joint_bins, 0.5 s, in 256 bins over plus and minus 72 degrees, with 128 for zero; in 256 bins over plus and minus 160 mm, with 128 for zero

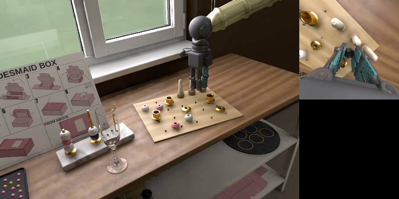R joints 109 63 55 116 90 70 -124, 641 -342 833, 0 0 -100, -9 -100 0, 25. Torso joints 615. Camera 207 423 1286, 59 -62 -51, -75 -65 -8

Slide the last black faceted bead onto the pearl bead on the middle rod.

138 122 133 129 140 137 128 32 128
